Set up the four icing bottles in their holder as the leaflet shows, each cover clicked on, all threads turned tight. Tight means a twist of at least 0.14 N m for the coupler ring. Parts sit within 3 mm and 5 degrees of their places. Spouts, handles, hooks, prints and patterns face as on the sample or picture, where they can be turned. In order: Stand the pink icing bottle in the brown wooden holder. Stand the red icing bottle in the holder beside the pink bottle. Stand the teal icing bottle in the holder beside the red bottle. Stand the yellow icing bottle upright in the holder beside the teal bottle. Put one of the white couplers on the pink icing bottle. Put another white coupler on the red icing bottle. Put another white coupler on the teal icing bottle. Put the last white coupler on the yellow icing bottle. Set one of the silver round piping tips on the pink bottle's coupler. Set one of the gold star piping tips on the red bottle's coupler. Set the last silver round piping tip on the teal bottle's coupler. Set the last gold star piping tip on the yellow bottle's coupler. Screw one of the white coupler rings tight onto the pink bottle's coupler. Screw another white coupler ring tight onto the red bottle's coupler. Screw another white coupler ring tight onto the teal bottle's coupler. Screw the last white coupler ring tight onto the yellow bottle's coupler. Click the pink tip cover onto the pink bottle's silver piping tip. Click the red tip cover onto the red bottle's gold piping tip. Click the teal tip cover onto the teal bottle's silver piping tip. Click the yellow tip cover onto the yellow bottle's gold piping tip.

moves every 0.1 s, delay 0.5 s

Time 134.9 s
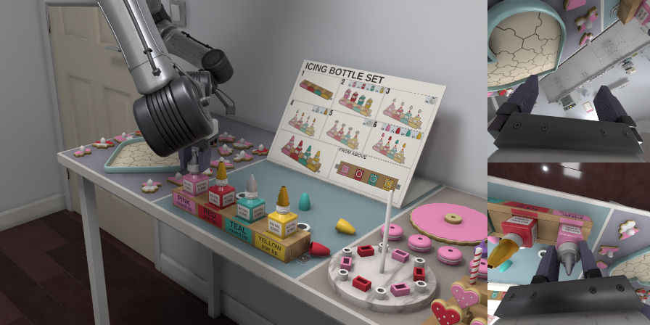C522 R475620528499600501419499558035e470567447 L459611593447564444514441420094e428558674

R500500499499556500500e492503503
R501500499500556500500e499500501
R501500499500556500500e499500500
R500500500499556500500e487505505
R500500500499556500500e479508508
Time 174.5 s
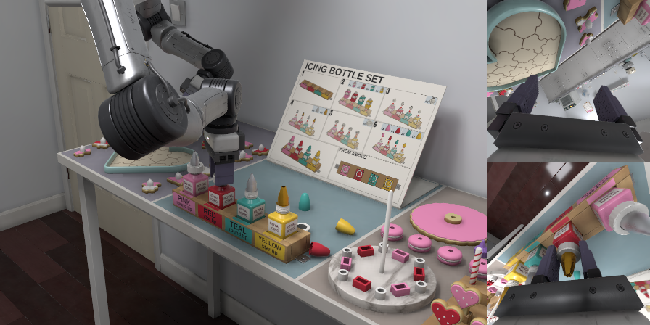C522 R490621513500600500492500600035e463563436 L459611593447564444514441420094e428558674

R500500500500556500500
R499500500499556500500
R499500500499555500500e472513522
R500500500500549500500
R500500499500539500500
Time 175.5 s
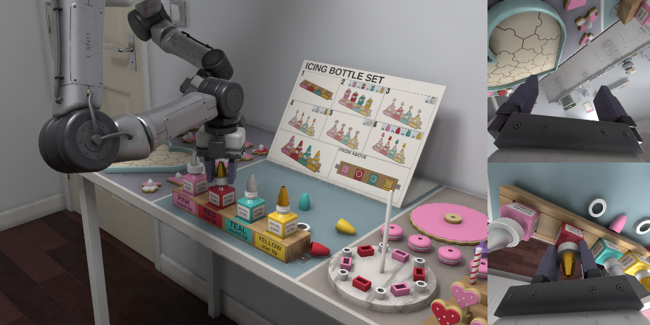C522 R490621513500600500595500469035e434578453 L459611593447564444514441420094e428558674

R500500500500500500508
hold
hold
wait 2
R500500500500497500500
R500500500500484500500
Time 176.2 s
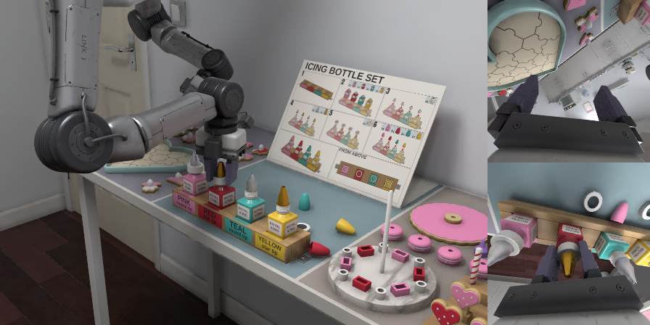C522 R490621513500600500593500462035e433578455 L459611593447564444514441420094e428558674

R500500500500469500500
R500500499500457500500
R500500499500450500500e531486476
R500500500500446500500
R501500500500446500500
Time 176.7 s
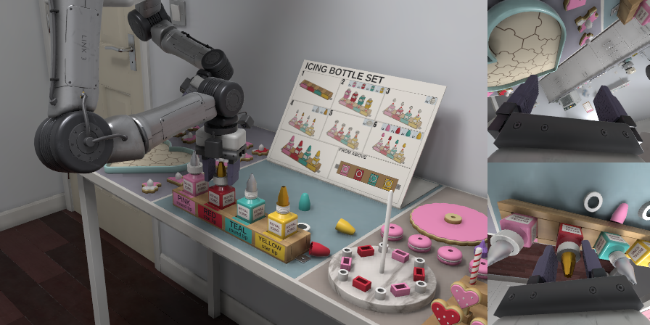C522 R490621513500600500594500467043e434577453 L459611593447564444514441420094e428558674

R500500500500446501500
R500500500500446501500
R500499500500446500500
R500500500500446500500
R500500500500446500500
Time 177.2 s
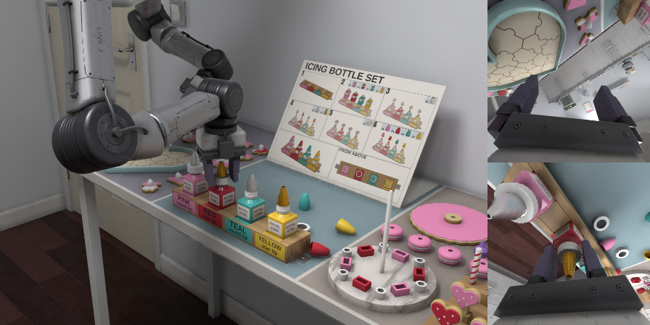C522 R490621513501600500587500550043e449571442 L459611592447564444514441420094e428558674

R500500500500446500500e527483492
R500499500500446501500
R501500500500446501500
R500500500500446500500
R499500500501446500500
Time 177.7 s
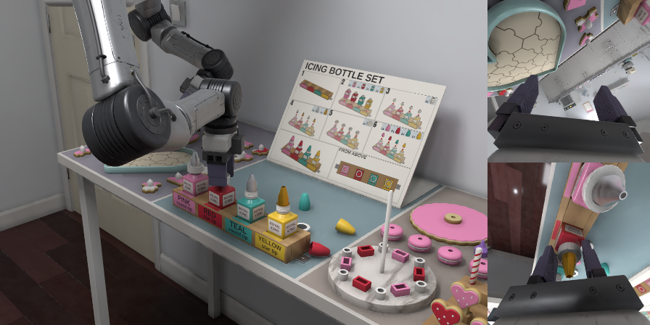C522 R490621513500600500514500599043e460565437 L459611592447564444514441420094e428558674

R500500500500445500500
R501500500500445500500
R500499500500446501500e526482502
R500499500500447501500
R501500500500453500500
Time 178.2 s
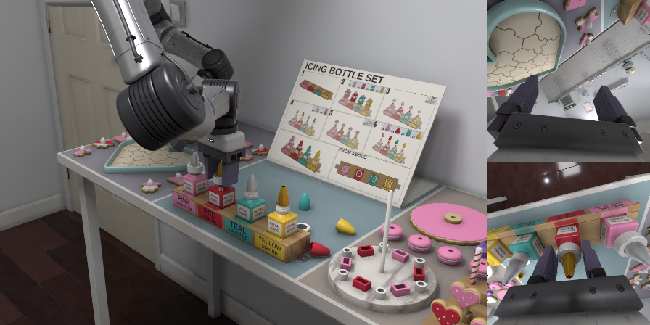C522 R490621513500600500418501557043e476555435 L459611593447564444514441420094e428558674

R500500501500461500500
R499500500500478500500
R500500500500492500500
hold
hold
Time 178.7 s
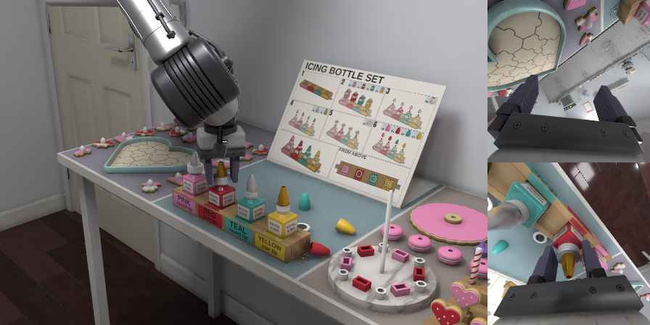C522 R490621512500600500404500471043e486548435 L459611592447564444514441420094e428558674

R500500500500501500484
R500500500
hold
hold
hold
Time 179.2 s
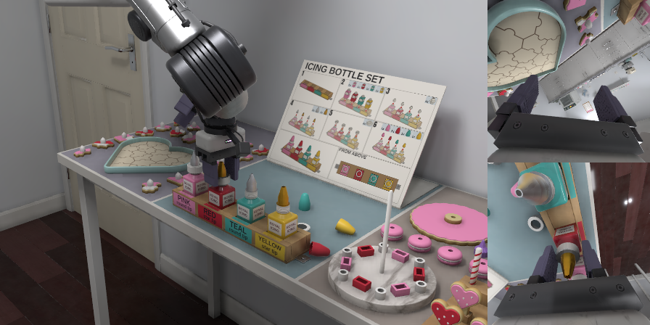C522 R490621513500600500422500438043e491545437 L459611593447564444514441420094e428558674

hold
R500500500500502500500
R500500500500515500500
R500500500500531500490
R500500500500546500500e482513496
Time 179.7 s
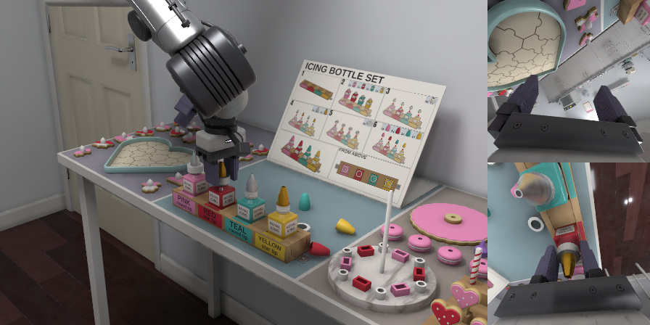C522 R490621513500600500421500438035e491545437 L459611593447564444514441420094e428558674

R500500500500555500500
R500500500500558500500
R500500500500559499500
R500500500500559499500
R500500500500560500500e476515501
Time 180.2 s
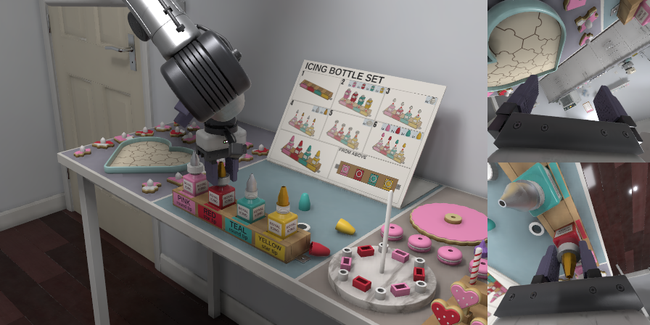C522 R490621513500600500406500465035e486548435 L459611593447564444514441420094e428558674

R500500500500559500500
R500500499500559500500
R500500499500559500500
R500500499499559500500
R500500500499559500500
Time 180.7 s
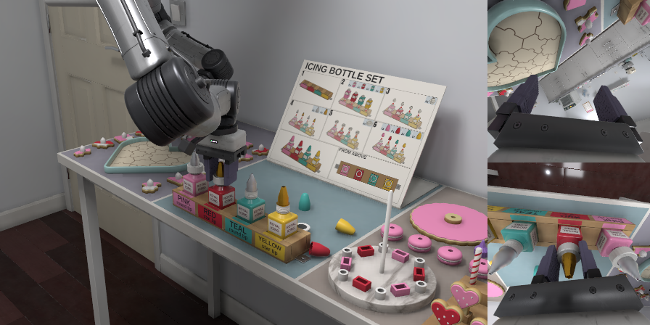C522 R490621513500600500425500567035e472557435 L459611593447564444514441420094e428558674

R500500500499560500500e474516511
R500500500500559500500
R500500500500558500500
R500500500499554500500
R500500500499548500500
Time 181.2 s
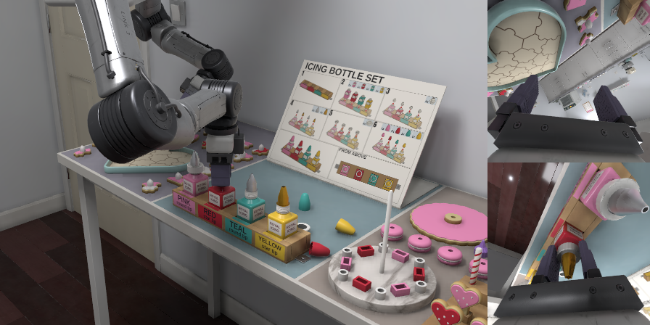C522 R490621513500600501514499599035e460564437 L459611593447564444514441420094e428558674

R500500499500540500500
R499500499500532500500
R500500500500524500500
R500500500500518500500
R500500500500511500500e497501503
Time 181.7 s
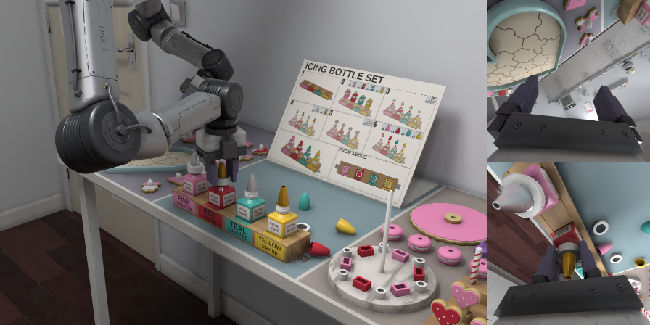C522 R490621513500600500596500527035e442574447 L459611593447564444514441420094e428558674

hold
hold
hold
R500500500500502500512
hold
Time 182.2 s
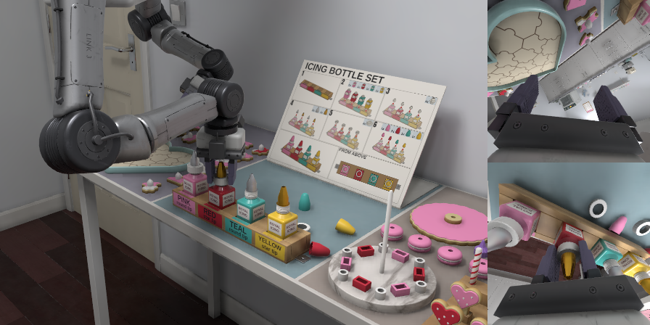C522 R490621513500600500598500480035e436577451 L459611593447564444514441420094e428558674

hold
hold
hold
hold
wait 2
R500494500500495500500
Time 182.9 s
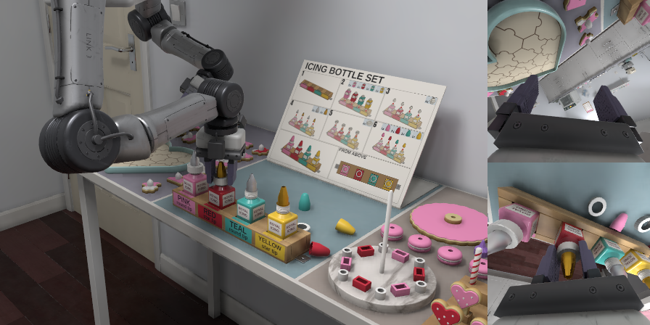C522 R490621513500600500598500479036e436577451 L459611593447564444514441420094e428558674

R500483500500485500500
R502473501500471500500
R506467501500458500500e544482475
R513471503500450500500e555479477
R523481505500446500500e554481487
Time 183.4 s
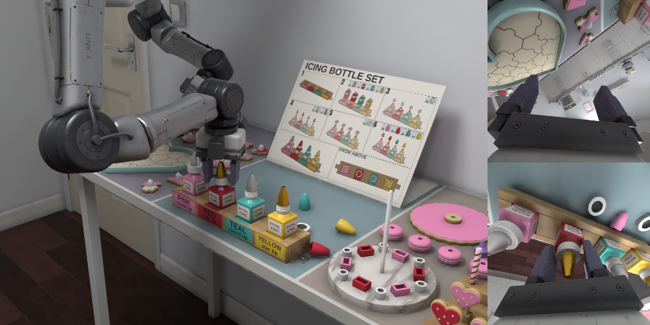C522 R490620513500600500598500480046e436577451 L459611593447564444514441420094e428558674

R527495509500445501500e548484497
R528505509500445501500
R524514507500445500500
R517521505500445500500
R511527504500444500500
